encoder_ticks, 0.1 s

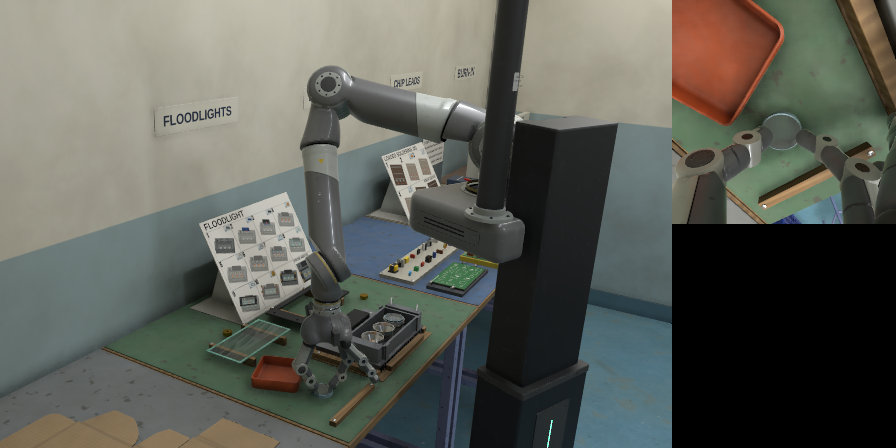R joints -32 74 30 121 77 -36 90, 214 329 31, 0 0 -100, -24 -97 0, 25, tips 0 -25 176, 30 113 166, 0 23 178, -30 113 166. Torso joints 990. Base. Camera -852 1114 830, 76 -57 -31, -59 -81 4
1685,2885,2389,3429,2928,1639,3066,25,0,-25,176,30,113,166,0,23,178,-30,113,166,990,0,0,2048

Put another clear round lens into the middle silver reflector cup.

1685,2887,2389,3428,2926,1639,3067,10,0,-13,172,30,105,171,0,5,171,-30,105,171,989,0,0,2048
